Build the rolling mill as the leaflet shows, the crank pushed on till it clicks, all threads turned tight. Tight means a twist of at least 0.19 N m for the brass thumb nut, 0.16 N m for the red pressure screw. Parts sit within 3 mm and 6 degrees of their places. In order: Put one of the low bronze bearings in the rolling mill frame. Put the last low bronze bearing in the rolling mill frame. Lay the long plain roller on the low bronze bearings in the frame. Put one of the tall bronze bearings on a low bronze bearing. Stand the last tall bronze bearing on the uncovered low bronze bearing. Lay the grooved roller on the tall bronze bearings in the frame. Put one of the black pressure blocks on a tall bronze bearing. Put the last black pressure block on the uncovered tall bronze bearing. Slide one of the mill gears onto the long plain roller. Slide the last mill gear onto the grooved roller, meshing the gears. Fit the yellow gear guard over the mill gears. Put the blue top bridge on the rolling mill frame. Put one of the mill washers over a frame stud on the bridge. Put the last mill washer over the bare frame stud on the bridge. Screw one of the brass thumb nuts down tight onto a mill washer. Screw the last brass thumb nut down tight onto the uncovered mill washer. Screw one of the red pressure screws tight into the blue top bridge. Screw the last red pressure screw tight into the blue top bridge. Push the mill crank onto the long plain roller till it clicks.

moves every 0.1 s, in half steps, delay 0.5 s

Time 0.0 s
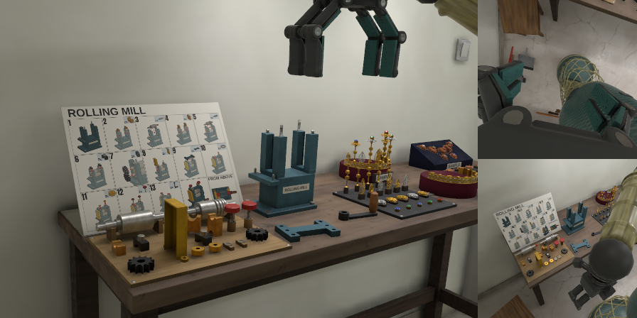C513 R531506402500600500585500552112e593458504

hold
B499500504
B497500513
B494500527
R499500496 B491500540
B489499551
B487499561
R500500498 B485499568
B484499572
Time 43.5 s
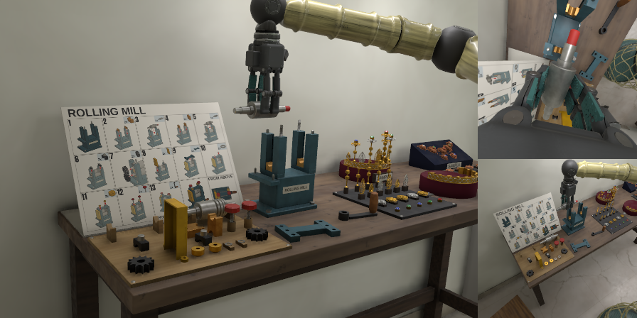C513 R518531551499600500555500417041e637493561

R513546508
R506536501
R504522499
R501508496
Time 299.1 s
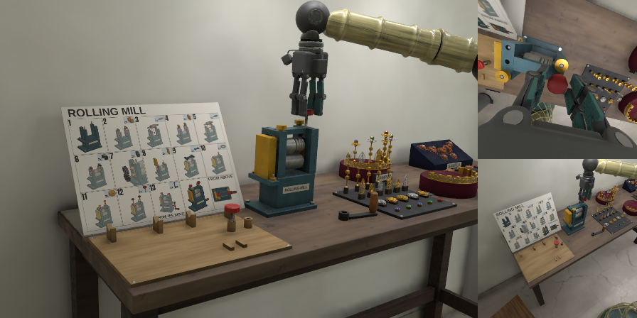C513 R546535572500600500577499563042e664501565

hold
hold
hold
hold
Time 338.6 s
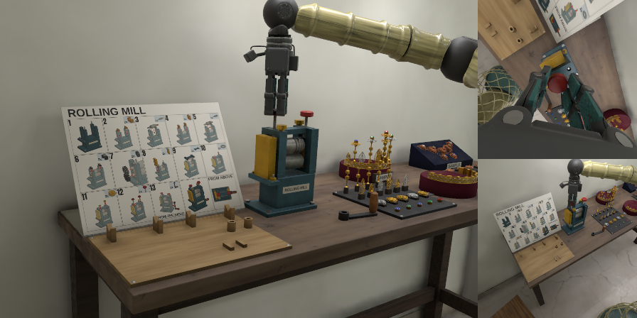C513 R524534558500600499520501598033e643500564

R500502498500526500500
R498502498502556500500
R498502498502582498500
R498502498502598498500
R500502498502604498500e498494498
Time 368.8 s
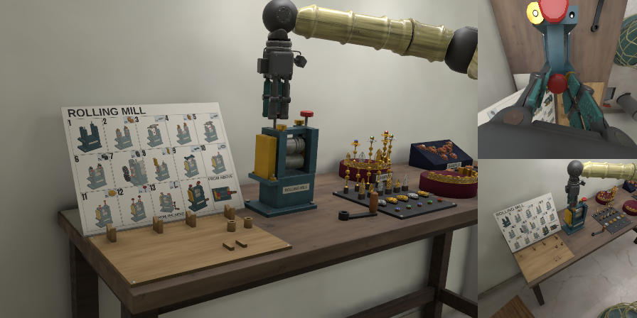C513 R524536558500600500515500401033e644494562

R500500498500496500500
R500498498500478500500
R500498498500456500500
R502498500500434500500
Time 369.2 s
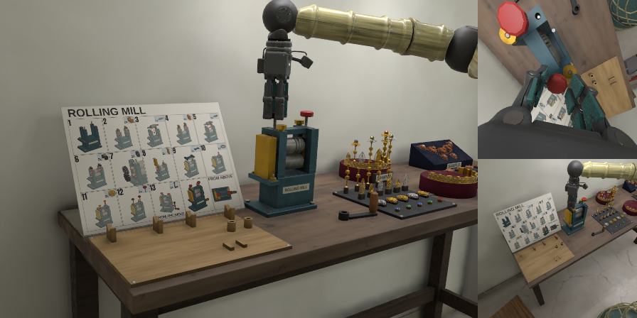C513 R524537557500600500474500403042e644493562

R502500500500418500500
R500500498500412500500
R500498498500412500500
R500498498500412500500e496512503
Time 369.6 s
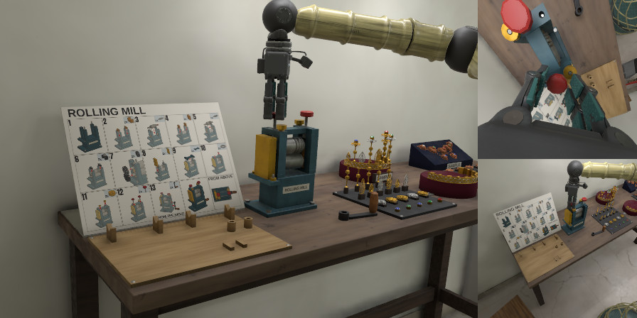C513 R524536557500600500485500401042e644493562

R500498498500414500500
R500500498500426500500
R500498498500442500500
R500498498500468500500
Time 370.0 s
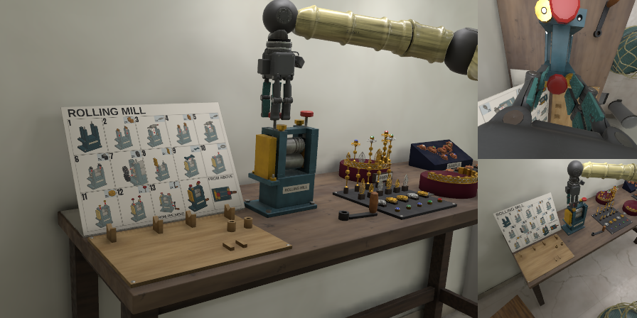C513 R524537557500600500544500410042e644494563

R500500498500490500500
R500500498
R500500498500500500460
R500498498500500500460
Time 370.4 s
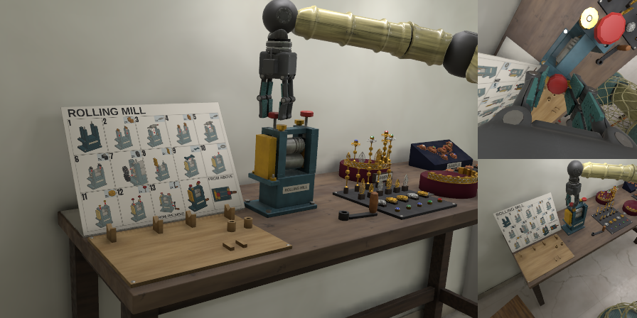C513 R524537557500600500589500454042e643496563

R500498498500500500460
hold
R500498498500504500500
R500498498500528500500
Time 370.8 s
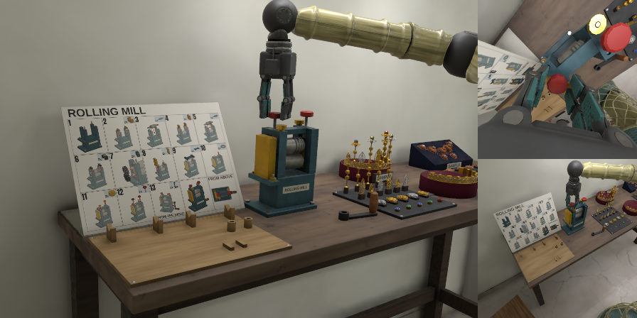C513 R524537558500600500591500458042e643496563

R500498498500556500500
R500498498500580500500
R500498498500592500500e500498500
R500498498500582500500
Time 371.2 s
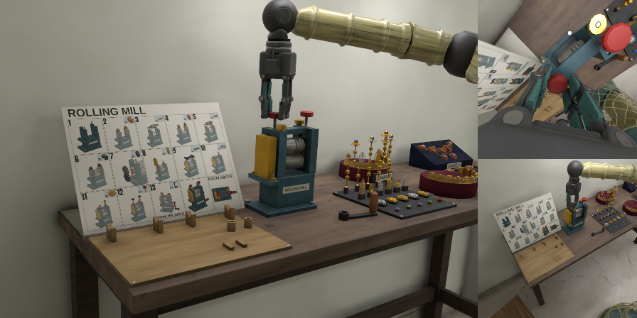C513 R524537557500600500591500458033e643496563

R502498498500564500500
R502498498500554500500
R500498498500552498500
R500498498500552498500
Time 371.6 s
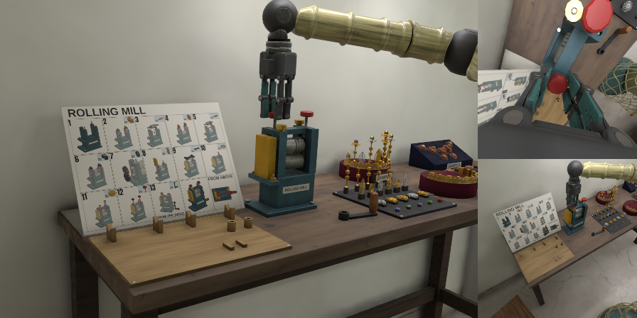C513 R524537558500600500563500422033e644495563

R500498498500552500500
R502498498500552500500
R502498498500550500500
R500498498500540500500
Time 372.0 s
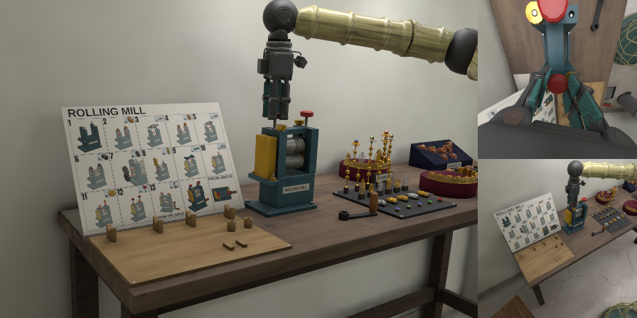C513 R524537558500600500519500402033e644494563

R500498498500526500500e498504500
R500498498500492500500
hold
hold
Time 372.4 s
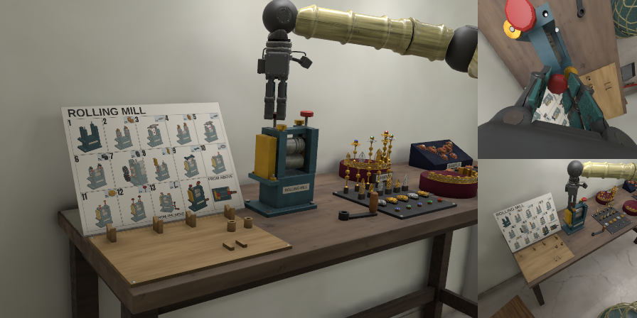C513 R524537558500600500481500402033e644493562

hold
hold
R500498498500496500510
R500498498500498500509
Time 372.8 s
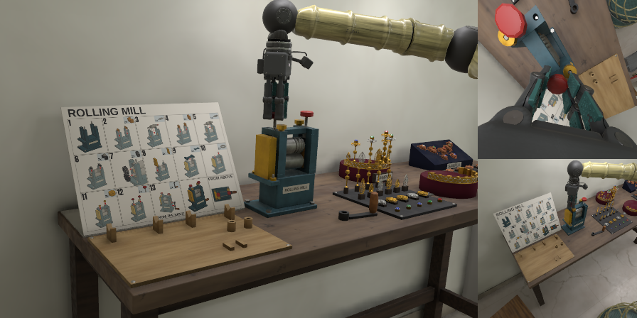C513 R524537558500600500473500404032e644493562

R500498498500498500500
hold
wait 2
R502486498
R502468498
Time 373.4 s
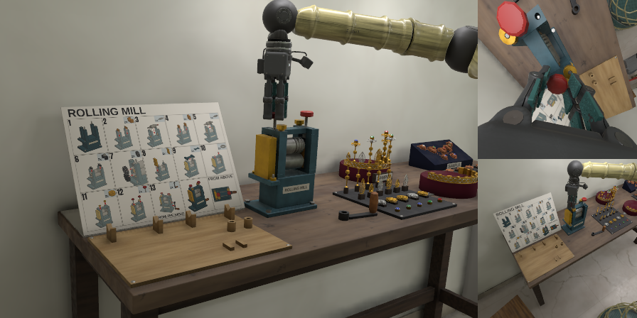C513 R524537558500600500474500403041e644493562

R500442498500502500500
R500420498500502500510
R502410498502502500500
R504416497502504500500
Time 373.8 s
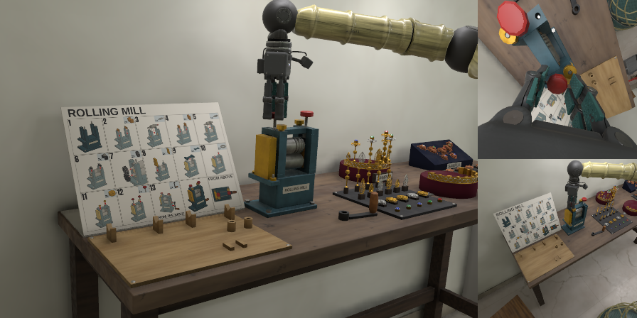C513 R524537558500600500475500403041e644493562

R510440496507512503500
R517470493511520504500
R529506489517532505500
R537532488521544507500
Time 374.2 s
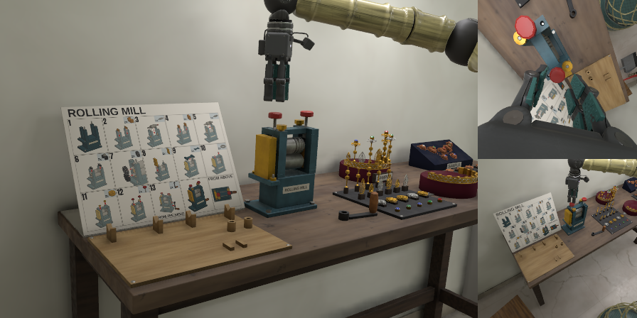C513 R524521558500600500474500404052e643487560

R548560484528556510500
R558574481532566511500
R561582478534570511500
R560584480534570511500e522522509
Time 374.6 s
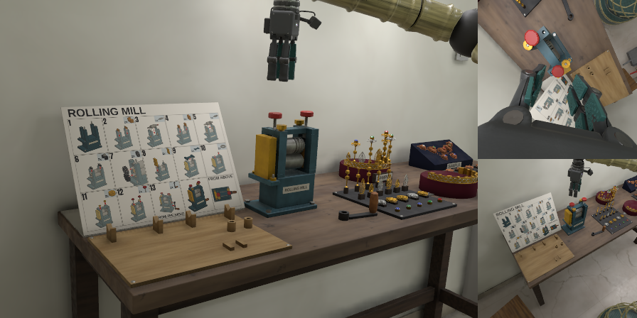C513 R527512557498600506463504407051e645483559

R560584480534570513500
R562584480534572513500e499488496
R561582478534572511500e483446480
R559580474534570511500e464418467
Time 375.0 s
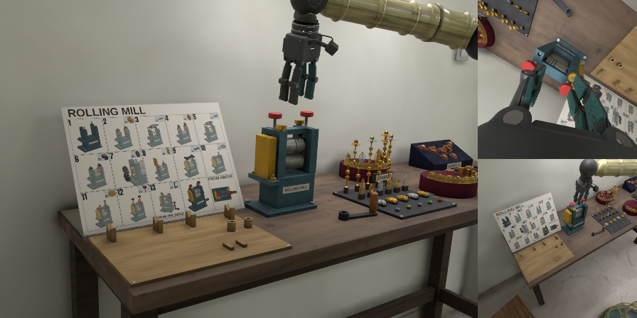C513 R540528553499595532422519440051e657487561

R559582476534570511500e444402456
R560584480534570511500e425404449
R554588483530562509500e419448464
R542588485524548508500
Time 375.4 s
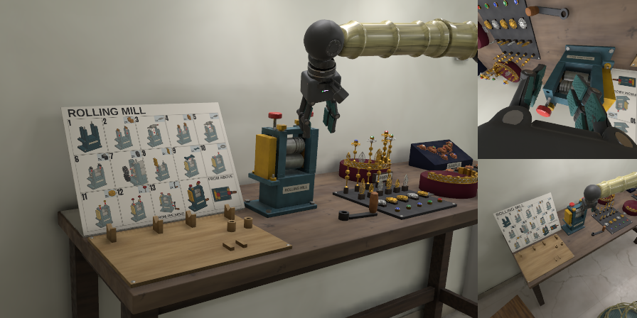C513 R552545549510586550403520486051e659488562

R527580490513532506500
R515566494507518503500
R505546495502510502500
R502530498
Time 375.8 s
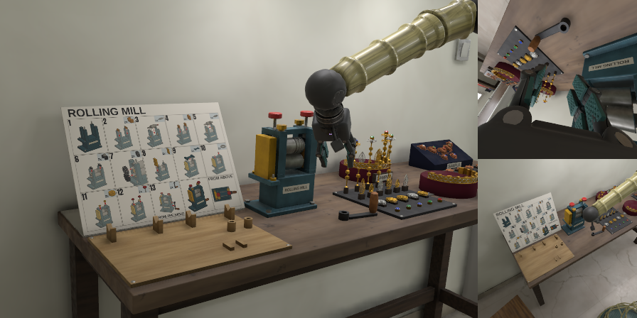C513 R566566544535571561410506544051e644468552

R502518500500500500500
R502510500
hold
hold
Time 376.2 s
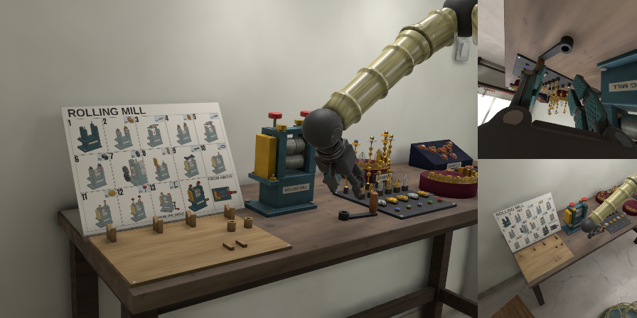C513 R570580543543568559419500558051e636472552

hold
hold
hold
R500510498502500500486
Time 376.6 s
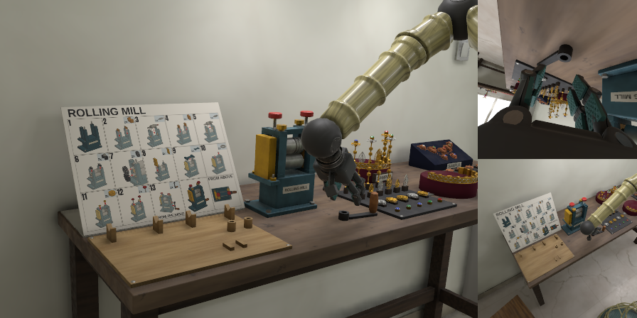C513 R570584543543568559419500559051e633474553

R499520496
R497530496
R498534498
R500528500
R500520500
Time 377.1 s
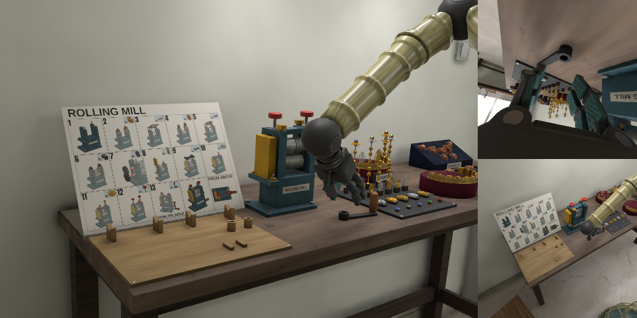C513 R570584543543568559419500559051e633474553

R500512500500498502500
R500506498
R500502498
hold
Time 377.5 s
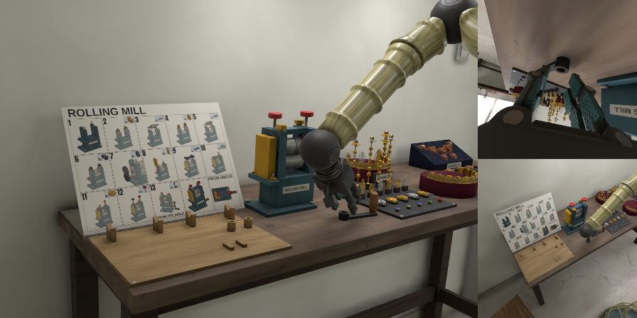C513 R570590543543568560419500559037e629476553

hold
hold
R500500500500500500462
hold
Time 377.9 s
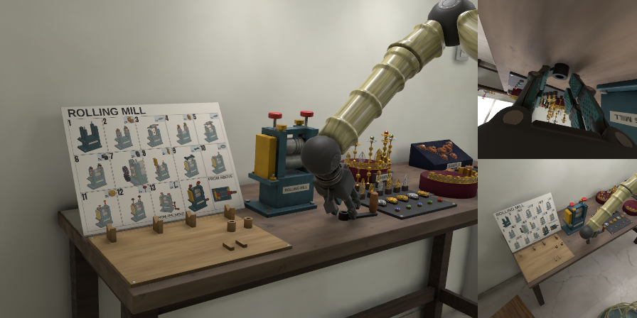C513 R570593543542568560419499558037e628478553

hold
hold
hold
hold
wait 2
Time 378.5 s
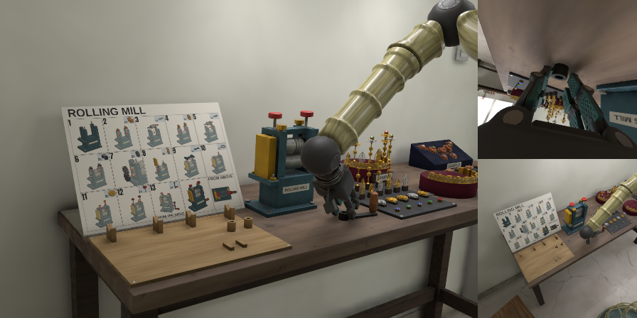C513 R570593543542568560419499558025e628478553

R504492499497500509500
R506482501493500517500
R513472504486500529500
R517466505482500537500e649530535
R519464505480500542500
R517468507482500539500
R515474506485500535500
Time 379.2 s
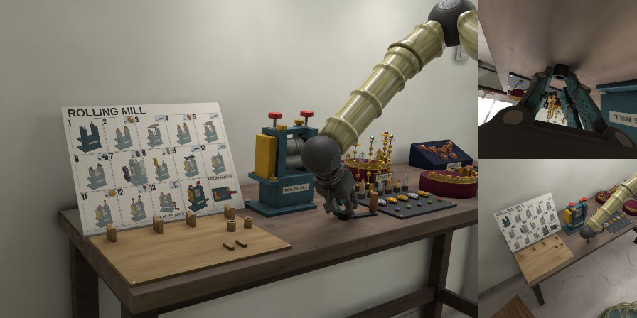C513 R570592543539570559419497558025e634478555

R515478506485500533500
R515480506487500530500
R515482506486500529500
R513486504488500526500
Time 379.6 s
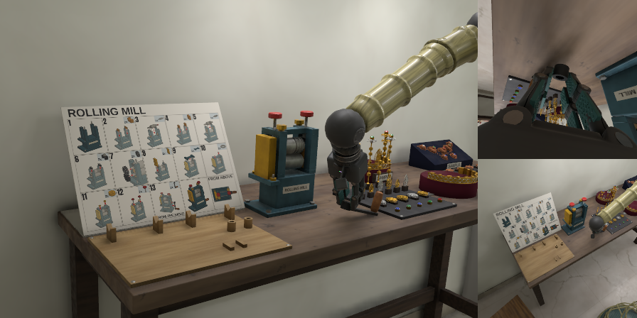C513 R573586544520584550421484559025e660483560

R511490502490500524500
R511490502490500524500
R513490504488500526500e564644469
R515492506488500526500e561636462
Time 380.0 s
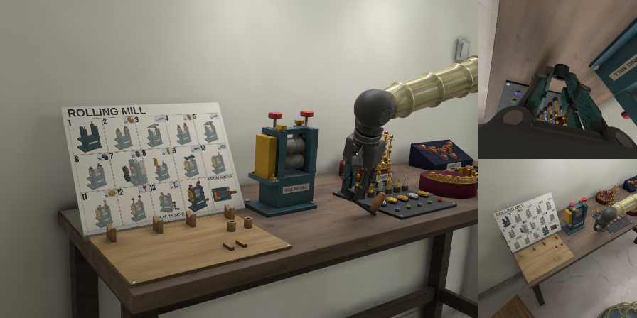C513 R577580546498592540427471562025e689503563

R515492508486500529500e559618454
R515494508485500535500e572608442
R519494507484500539500e578602431
R519494507484500537500e564598429
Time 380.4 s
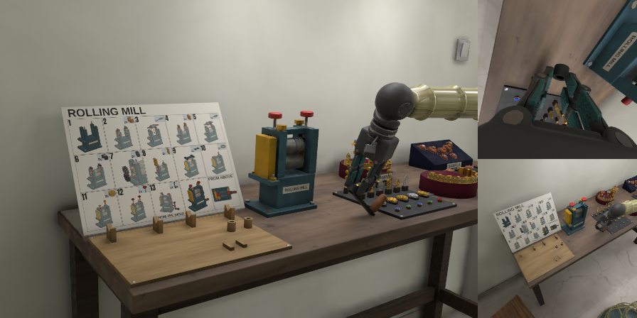C513 R579578546480593532433463564025e707531560

R513490506485500531500
R504478501489500520500
R500468500494500513500
R495466507
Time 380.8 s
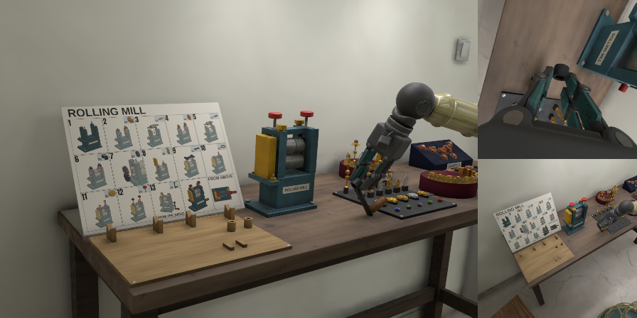C513 R582576548459588522442456568025e721558550

R489474518499498504500
R476486542497494507500
R466496564494492511500
R459500584492490513500
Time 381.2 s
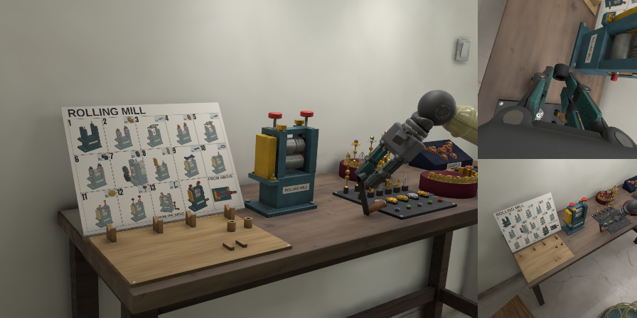C513 R585572549439578513453451574025e731576537

R454502592492488515500e481470523
R452502595492490515500e484450529
R453502588492490515500e480454529
R458504567494492513500e476464526
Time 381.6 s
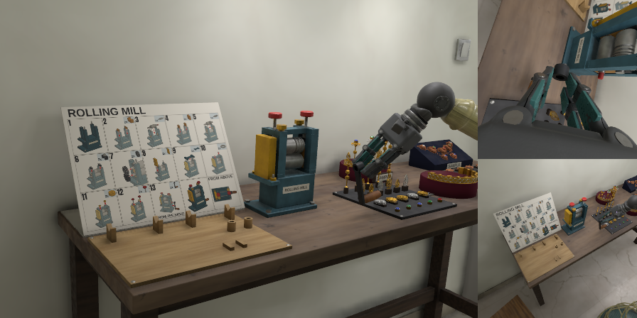C513 R583568554435576510454451574025e729575539

R462506543497496509500e481458523
R468506515499498504500e491450520
R473506496e492460515
R480504489e493478509
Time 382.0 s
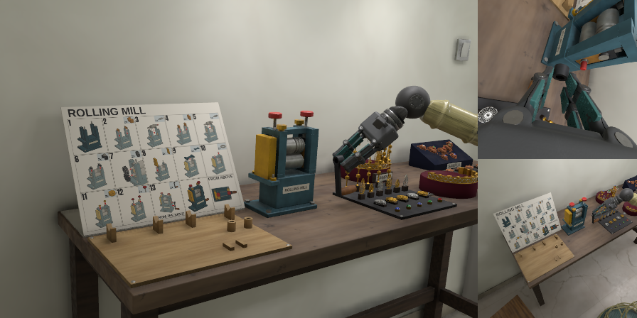C513 R573569573428569500453451573025e725568544

R486500488e497492505
hold
hold
hold
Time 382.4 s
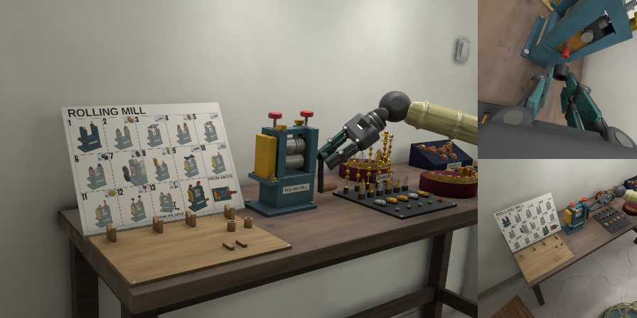C513 R565570584423564494453450573025e721558550

R499500496500500502500
R500500498
hold
hold
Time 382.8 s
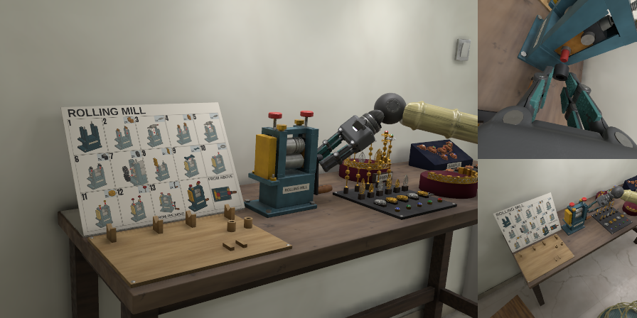C513 R562571583423564494453450573025e720554552

hold
hold
hold
R502502502
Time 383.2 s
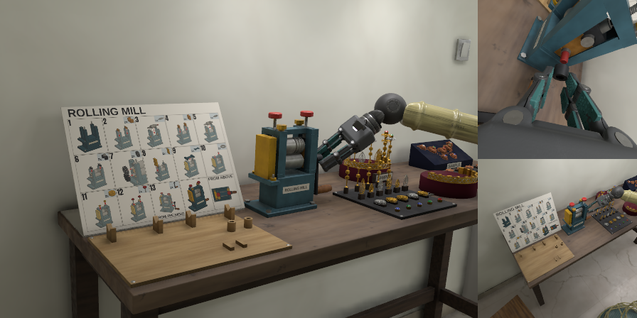C513 R562571583423563494453450573025e720555551

hold
hold
hold
hold
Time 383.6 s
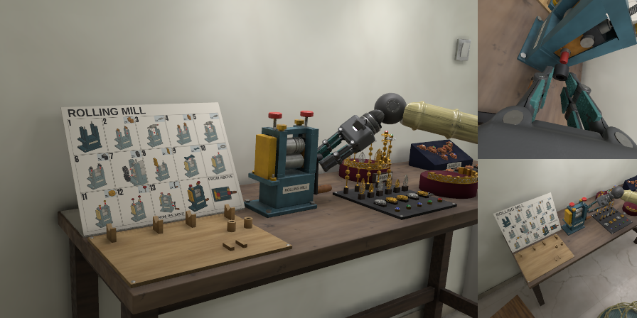C513 R562571583423563494453450573025e720555551

hold
R498498498502498500500
R497496496
R497496494502496500500
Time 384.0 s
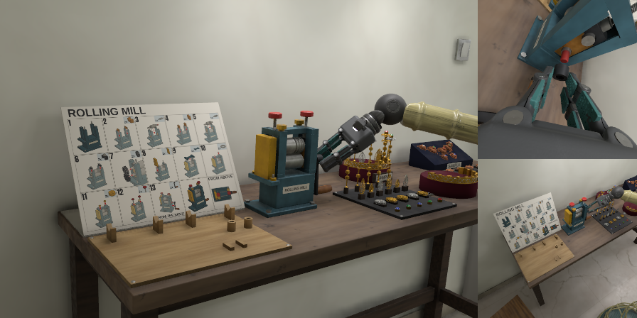C513 R562572583423563494453450573025e720556551

R495494495502496500500
R495494495502496500500
R492496491
R490498489
R490496489
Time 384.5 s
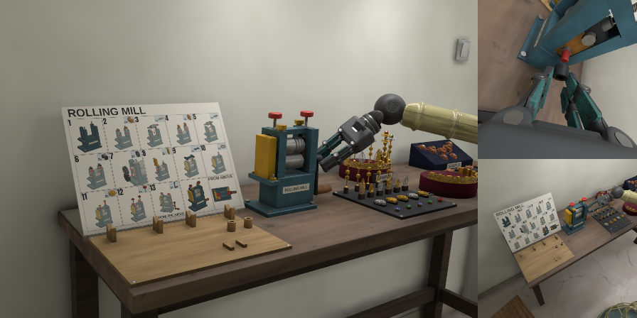C513 R562572583423563493452449571025e720555551

R490498489
R490498489
R488498490
R488498490
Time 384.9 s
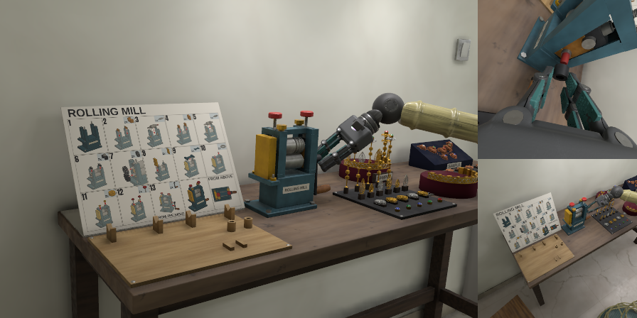C513 R561571583423563492450449570025e719554552

R502496498
hold
hold
hold
